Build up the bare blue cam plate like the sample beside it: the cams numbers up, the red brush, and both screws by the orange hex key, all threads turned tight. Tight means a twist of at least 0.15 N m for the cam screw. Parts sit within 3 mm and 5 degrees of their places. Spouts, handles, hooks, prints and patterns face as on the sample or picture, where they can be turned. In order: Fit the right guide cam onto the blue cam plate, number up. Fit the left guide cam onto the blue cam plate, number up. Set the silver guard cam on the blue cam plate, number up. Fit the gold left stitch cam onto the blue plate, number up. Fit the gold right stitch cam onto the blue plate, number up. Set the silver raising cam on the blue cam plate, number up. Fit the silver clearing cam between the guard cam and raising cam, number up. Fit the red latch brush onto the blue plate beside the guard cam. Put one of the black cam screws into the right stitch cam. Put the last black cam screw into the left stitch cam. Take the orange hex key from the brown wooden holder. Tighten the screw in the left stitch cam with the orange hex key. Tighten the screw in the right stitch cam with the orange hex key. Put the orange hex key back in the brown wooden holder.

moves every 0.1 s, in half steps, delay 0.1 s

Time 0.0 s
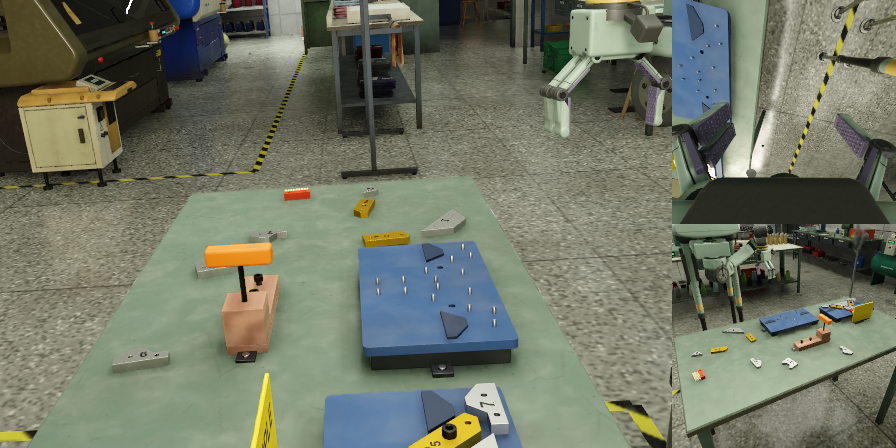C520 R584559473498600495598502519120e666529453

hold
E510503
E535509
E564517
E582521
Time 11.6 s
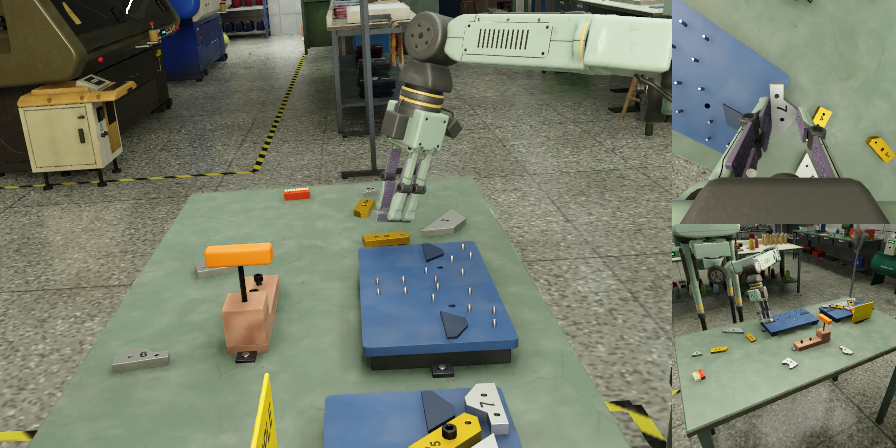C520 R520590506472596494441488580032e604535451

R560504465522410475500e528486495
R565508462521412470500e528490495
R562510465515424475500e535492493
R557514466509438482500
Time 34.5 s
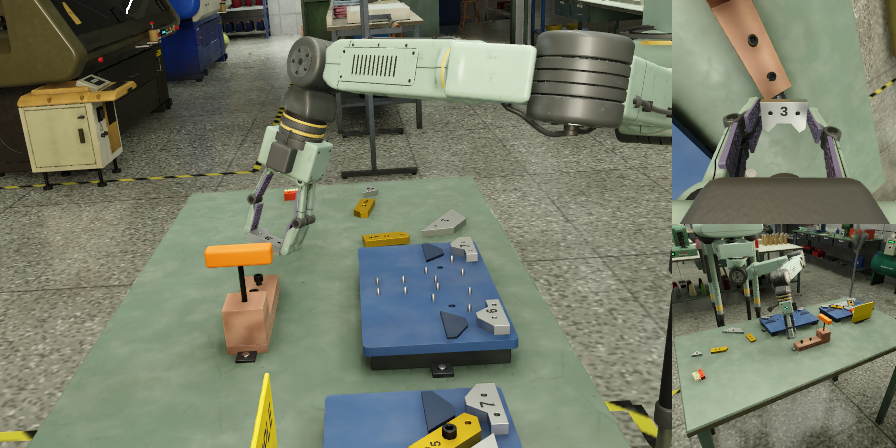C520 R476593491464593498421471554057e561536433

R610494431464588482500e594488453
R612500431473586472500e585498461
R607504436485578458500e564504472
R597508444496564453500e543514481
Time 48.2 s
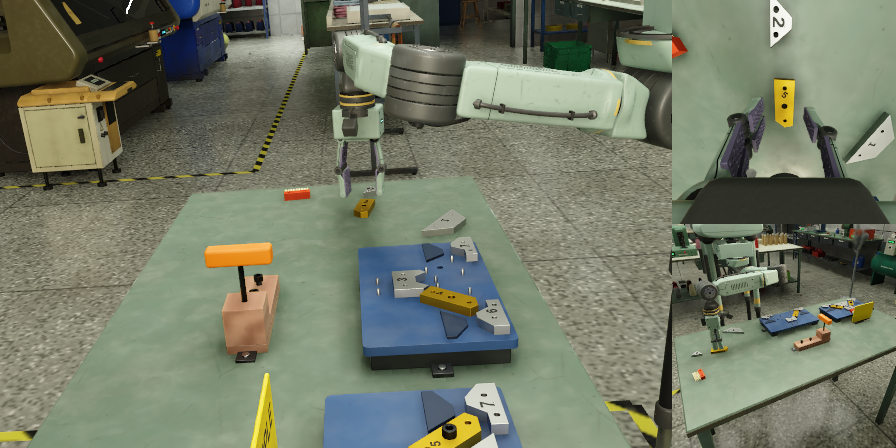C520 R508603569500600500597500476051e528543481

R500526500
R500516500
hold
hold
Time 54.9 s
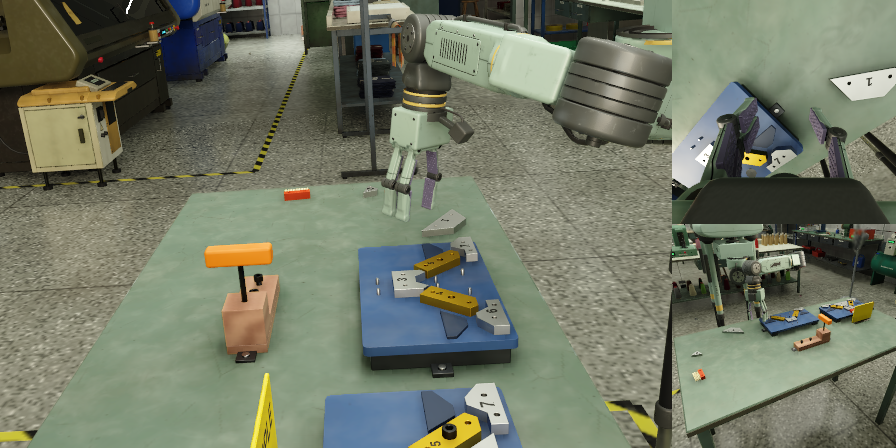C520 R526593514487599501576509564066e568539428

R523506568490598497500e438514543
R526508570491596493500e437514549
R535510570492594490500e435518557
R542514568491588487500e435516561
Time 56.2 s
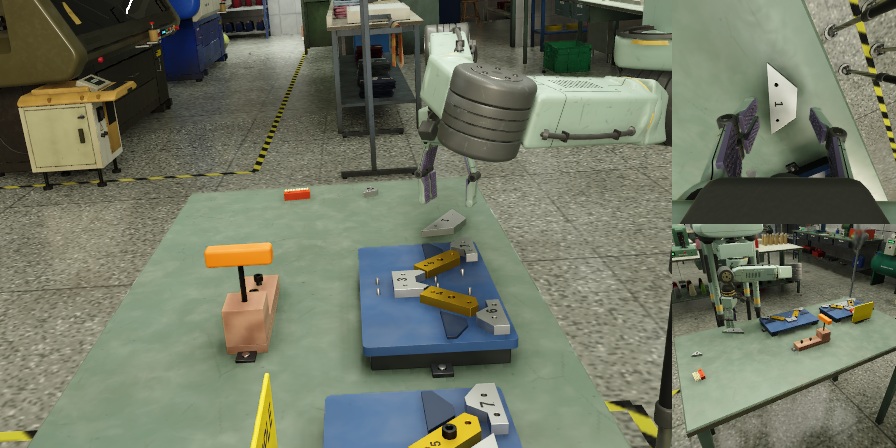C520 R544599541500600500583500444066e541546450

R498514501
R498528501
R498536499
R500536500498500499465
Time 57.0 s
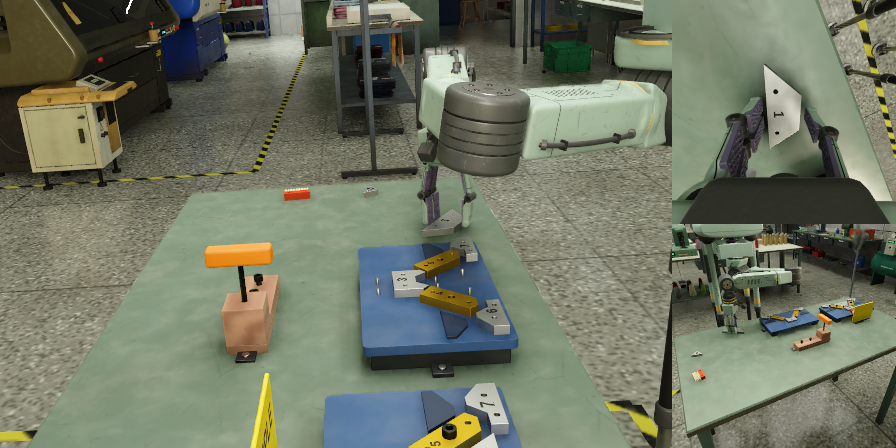C520 R544608541501600500583499444049e541551451

hold
hold
hold
hold
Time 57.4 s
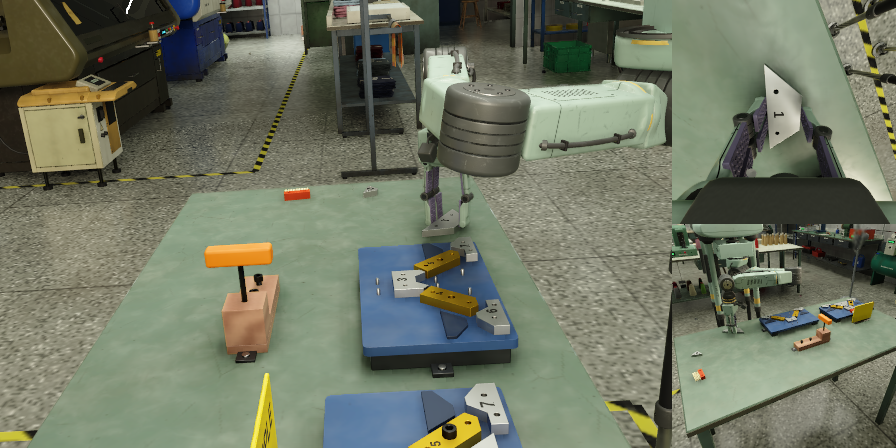C520 R544608541500600500583499444042e541551451

hold
R493490502501498502500
R487478503501492502500
R475466499501474502500e507470498
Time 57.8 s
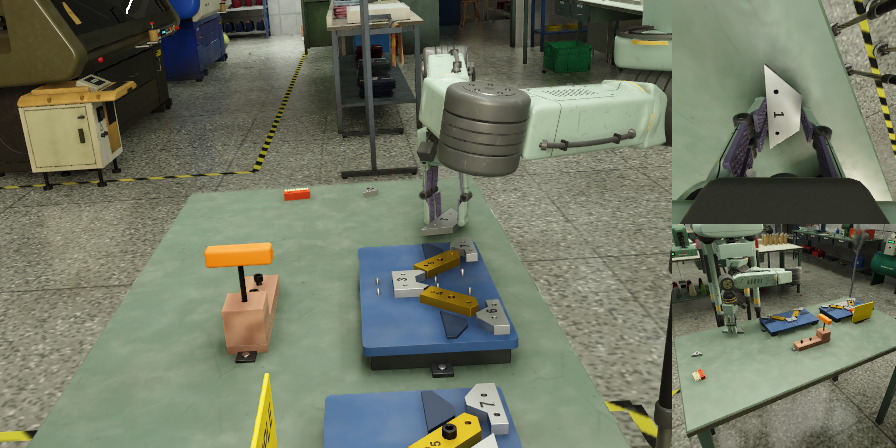C520 R543607541499600500584501445042e541551451

R465456490501452502500
R458450472506432508500
R457450453509418513500
R461456439509410513500e560468442
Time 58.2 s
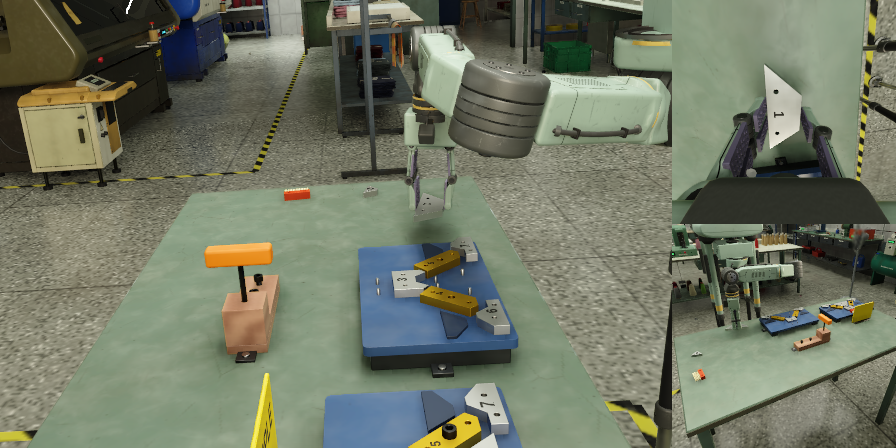C520 R535598537495600502599505484042e544545447

R468464435510408509500e565468445
R473470432509404505500e566470448
R478474430510402503500e564476456
R484478431510402501500e566478458
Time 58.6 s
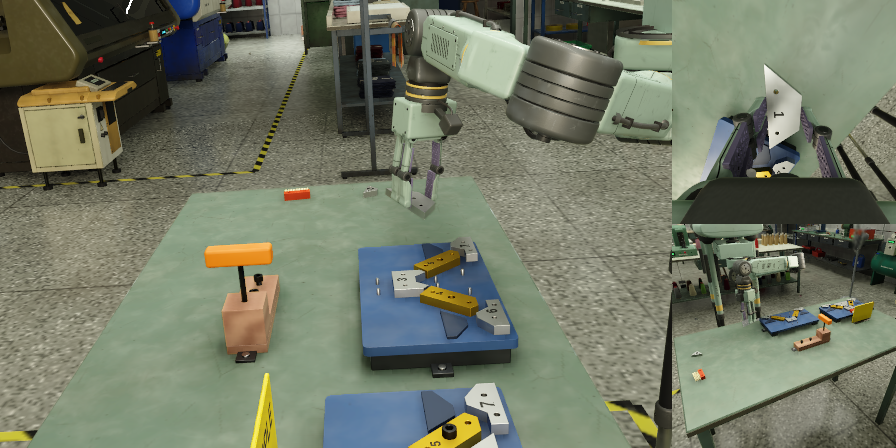C520 R528591523487599503585509552042e558539435

R486482430510402501500e566478464
R490484433508404500500e562476470
R492484431508402500500e563474474
R494488430510402501500e567478475
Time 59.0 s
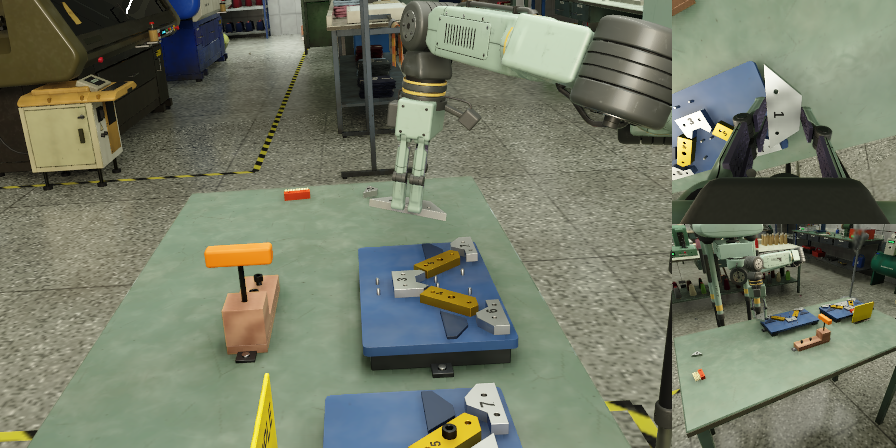C520 R525588507486599501528503596042e572534427

R496490431510404501500e569480476
R499492429510404503500e567480481
R502492426510402503500e568480486
R507496423509404496500e563492484
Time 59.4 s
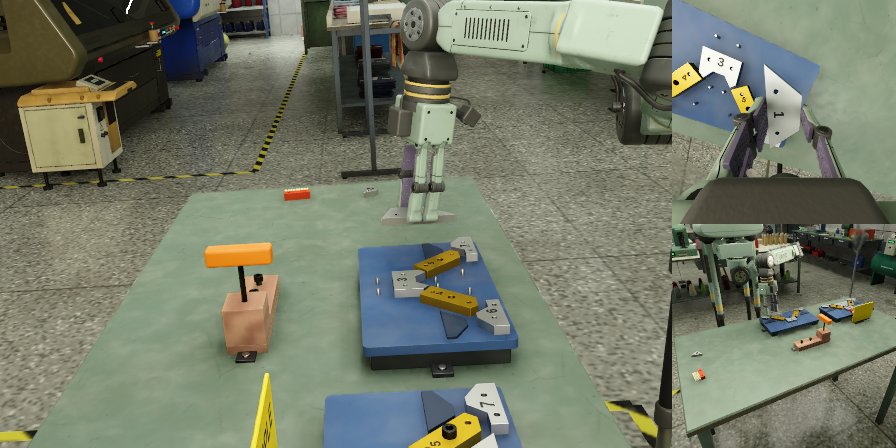C520 R524586492485599498456495590042e587530422

R511500422510406492500e548520482
R519508418510404488500
R526516420508410486500
R535526433506424487500
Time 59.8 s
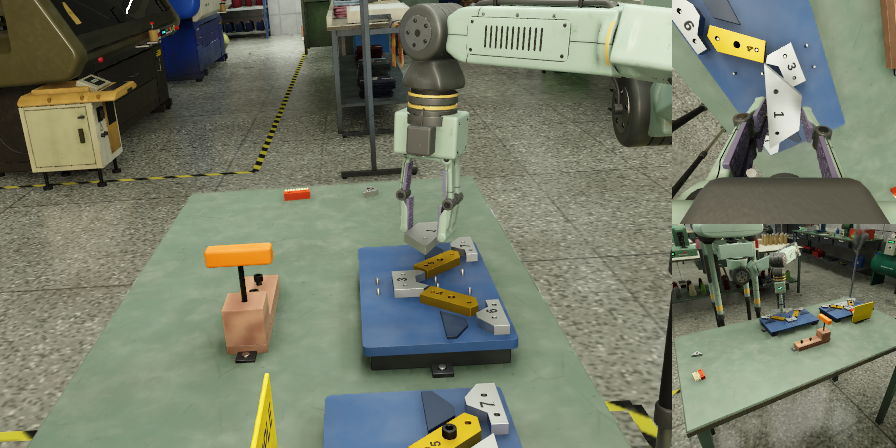C520 R528588474494600498408495538042e599532418

R540534453505442491500
R534528474501466496500
R521514491500488500500e520498501
R511506499
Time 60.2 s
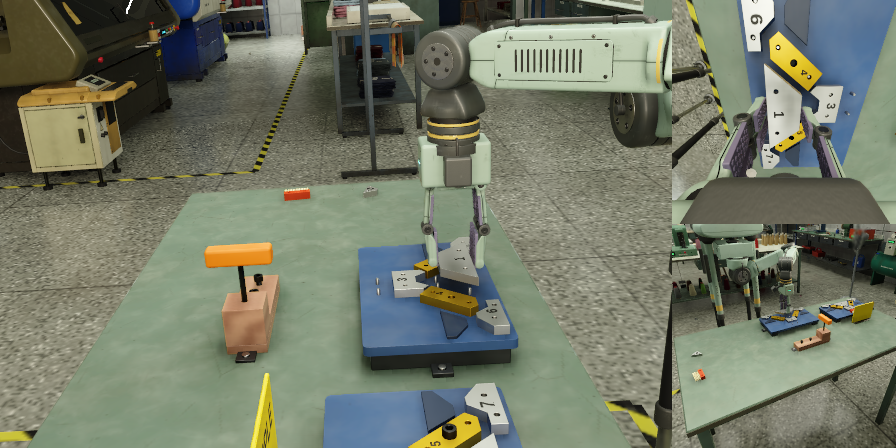C520 R535594465499600500400499502042e611533416

R502502501
hold
hold
hold
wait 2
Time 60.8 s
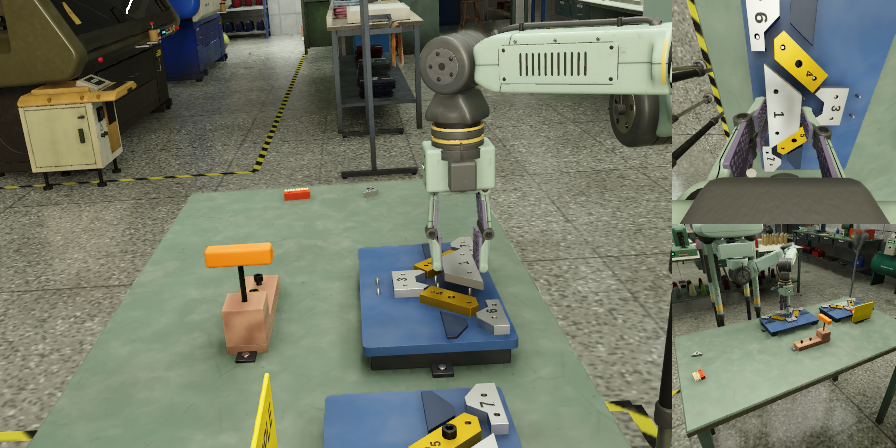C520 R535595465499600500400499502042e612533416

R500504500501500498500
R500508500
R500510500
R502510501
R502512501
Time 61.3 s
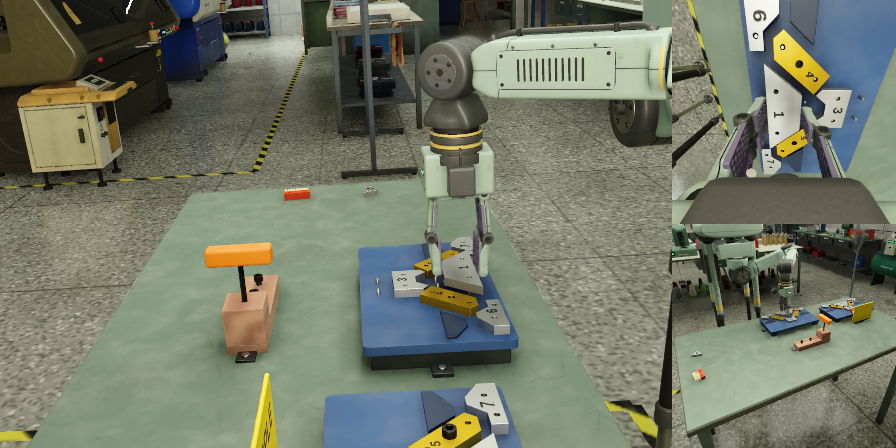C520 R535597465500600500400500502042e611534416

R500512500
R500510500
hold
hold
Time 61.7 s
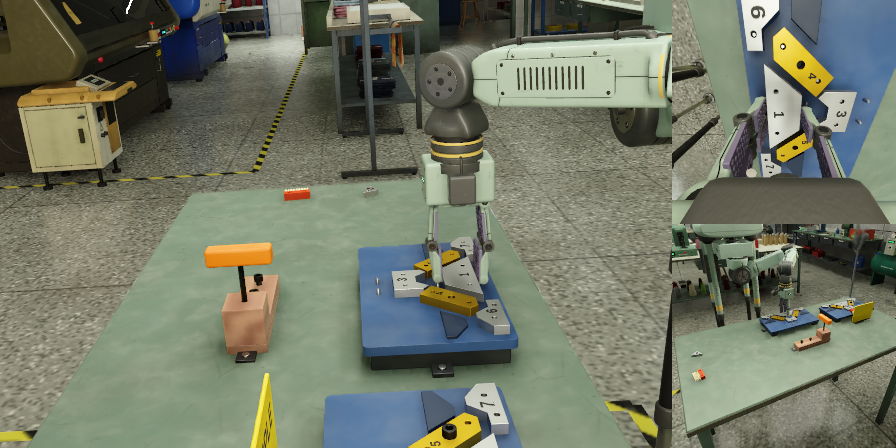C520 R535599465500600500400500502042e611535416

R500502500498500499510
R500502500498500499505
R500500500
hold
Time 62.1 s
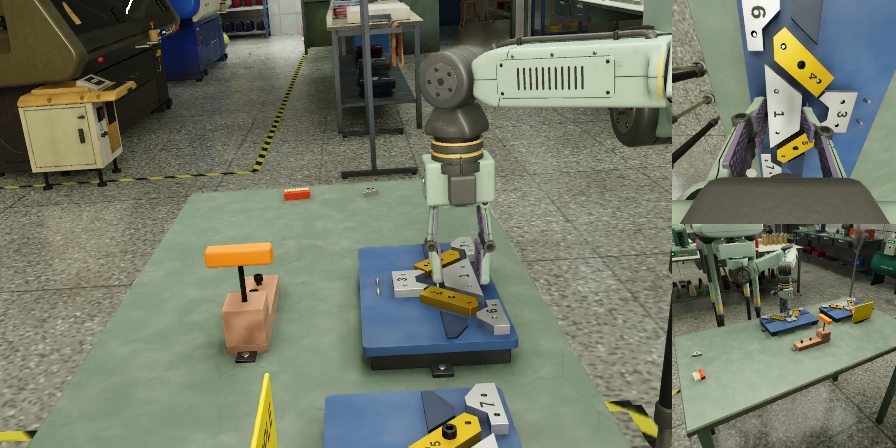C520 R536599465500600500400500502045e611535416

hold
hold
hold
R500490500
R497480503
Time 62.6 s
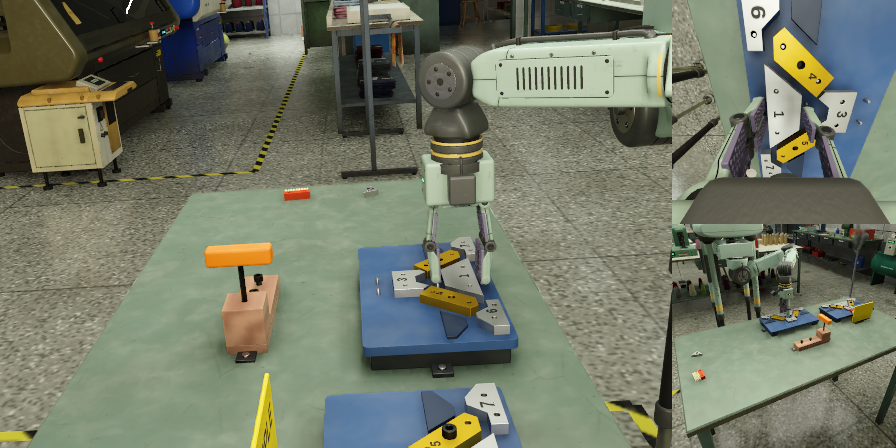C520 R536599465500600500400500502048e611535416

R486476513500506500500
R472478526499516502500
R463482550499534504500e442490509
R463486575498552508500e428494511
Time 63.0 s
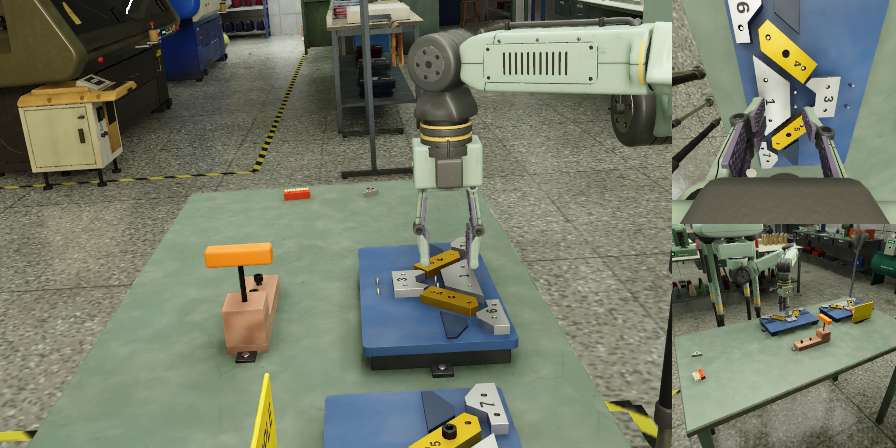C520 R531594470499600499401499511048e607533417

R464490594494566513500e419496517
R464492608493578517500e411500521
R467494613493588517500e407504528
R472496610492590514500e410506531
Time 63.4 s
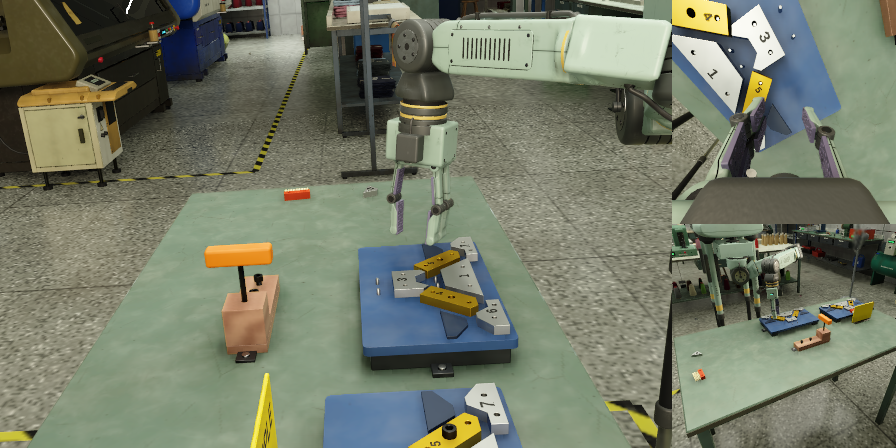C520 R523592491489599498420492560048e589532420

R475498605492590512500e413508538
R478498602491590510500e415508543
R481500600489590509500e418506548
R482500603489592509500e419510552
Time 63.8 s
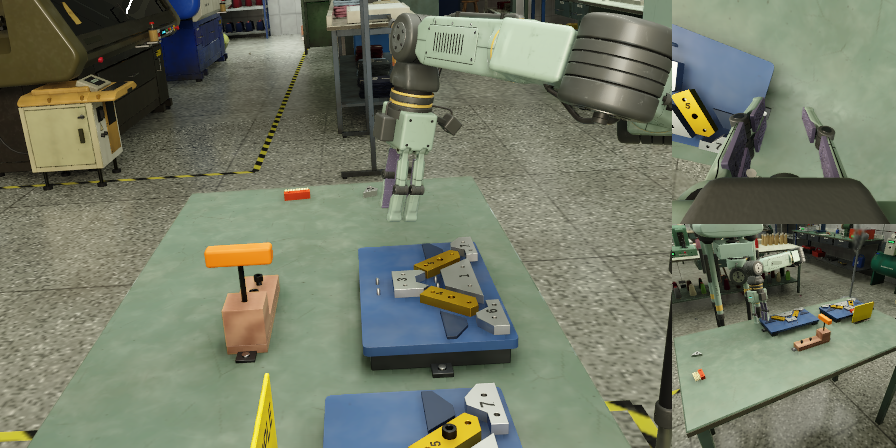C520 R518592514480598501477494597048e569533429

R484502602489592509500e424510556
R487502598489590511500e432508558
R487502600487590515500e437506562
R489502601487588515500e440508566
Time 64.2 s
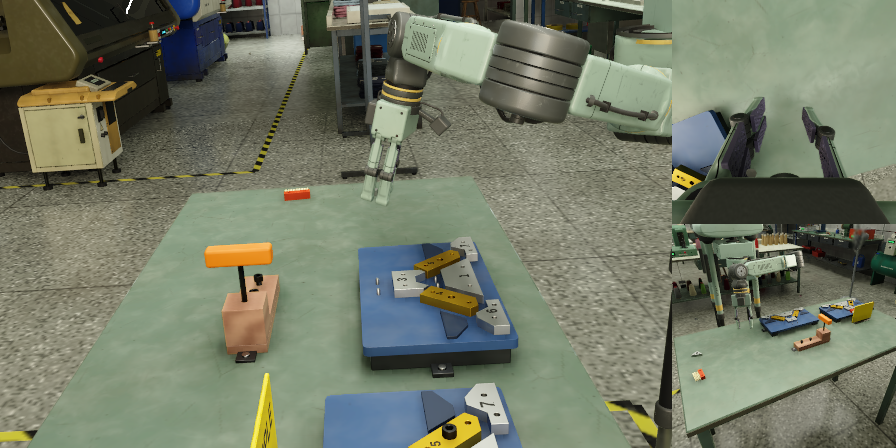C520 R515592536475597508545504589048e552535442

R490504605487588511500e439506577
R489504607482590503500e438506591
R492508612479590494500e436508613
R494510612476584483500e439512630
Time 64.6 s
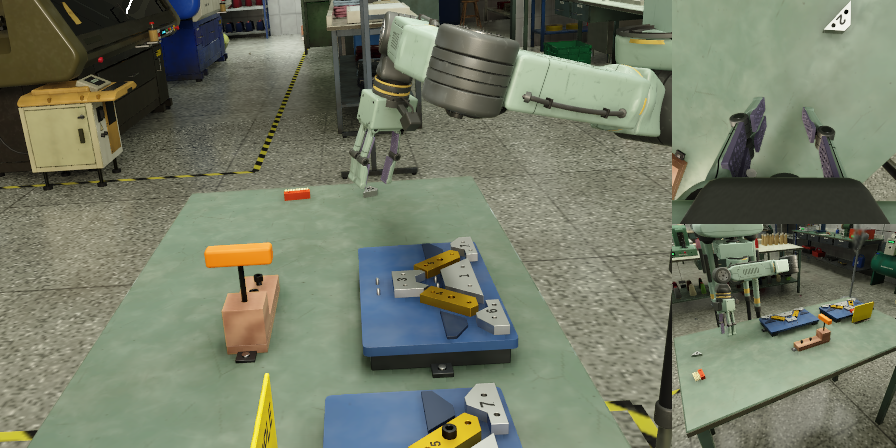C520 R513593560478597512590516540048e538536459

R496512611477576479500e448514643
R499514610479570480500e461518643
R503518594485552486500e477518622
R505520578492536492500
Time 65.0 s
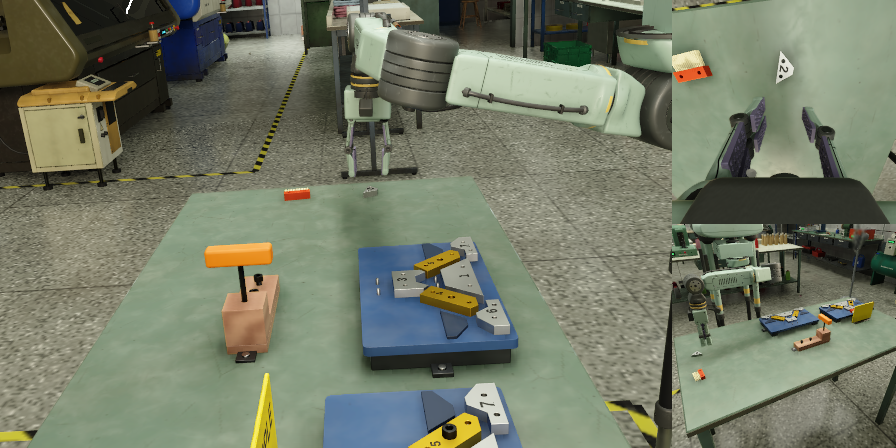C520 R512596584497600502599503485048e527539490

R506516552497520497500
R507512527
R504506509502500501500
hold
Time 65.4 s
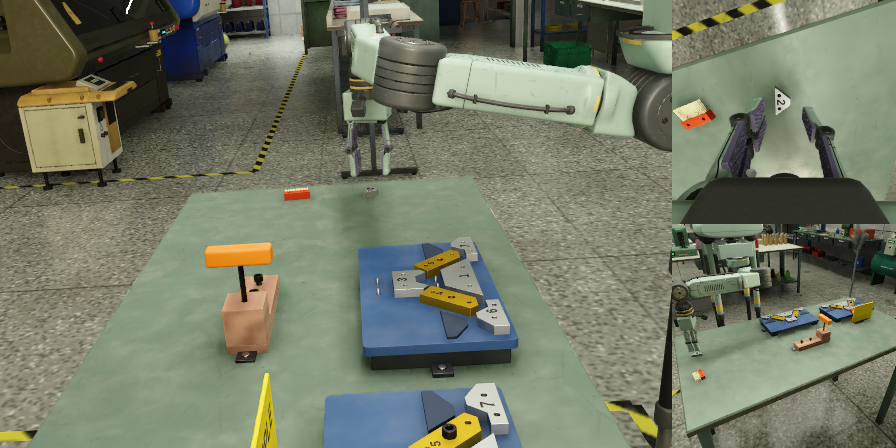C520 R514599594500600499596499472048e525542504

hold
hold
hold
R498514499
R496528501
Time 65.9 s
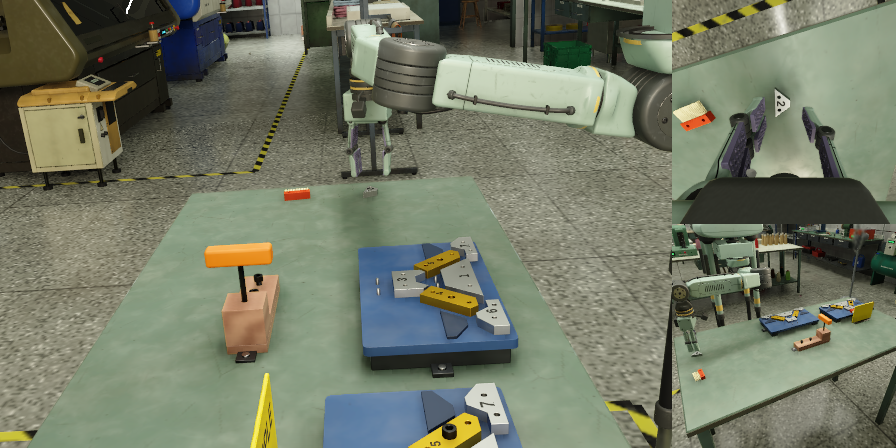C520 R514599594500600500596500472048e525543504

R496536501
R498536499500500500464e498510499
R500528500e499508498
R500514500
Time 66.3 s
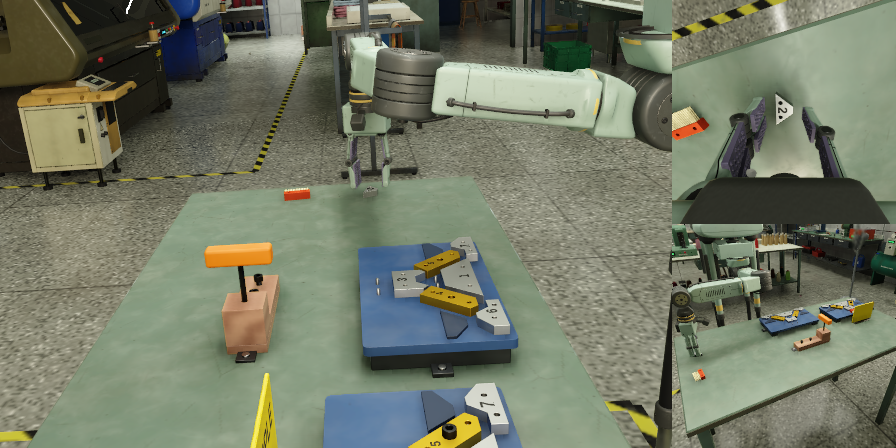C520 R513606594501600500596499472047e525546504

hold
hold
R500500500
hold
